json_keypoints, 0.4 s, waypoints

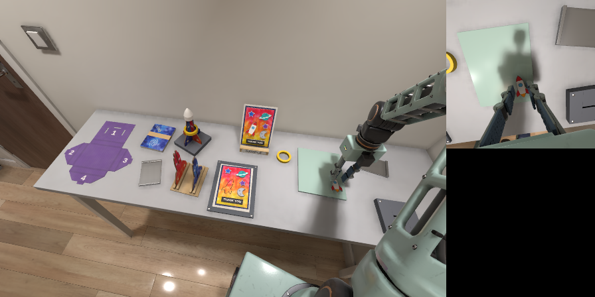R 506 -42 53, -5 -2 -100, 38 -93 0, 32. Base. Camera -13 168 694, 55 27 -79, 45 -89 0
{"arm": {"points": [512.3, -39.7, 173.2, 495.9, -17.9, 53.5, 515.6, -66.2, 53.4]}, "base": [0.0, 0.0, 0.000]}

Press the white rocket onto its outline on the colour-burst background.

{"arm": {"points": [512.6, -38.1, 159.6, 496.7, -16.7, 39.7, 516.3, -65.0, 39.8]}}
